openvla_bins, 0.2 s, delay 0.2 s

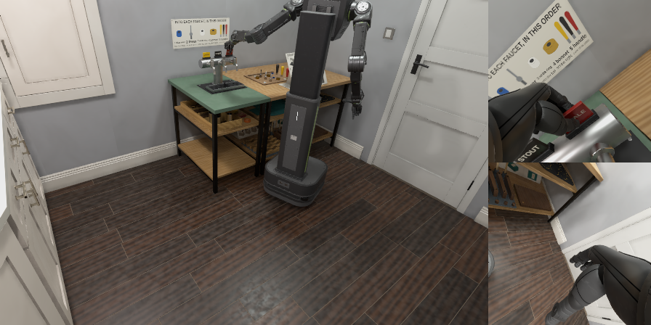R 795 -334 2043, 6 91 40, 44 -39 81, 81, tips 13 -10 103, 18 89 104, 3 90 105, -11 90 102, -24 88 86. L -119 -894 2286, -15 69 71, 56 65 -51, 1, tips 13 -33 105, 20 -46 106, 6 -46 105, -9 -36 47, -18 -35 43. Base. Camera 1515, 5 -84 -55

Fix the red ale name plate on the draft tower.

128 128 128 128 128 128 255 128 128 128 128 128 128 128 128 128 128 128 128 128 128 128 127 128 129 116 133 120 0 128 128 128 128 128 128 128 128 128 128 128 128 128 128 128 128 128 128
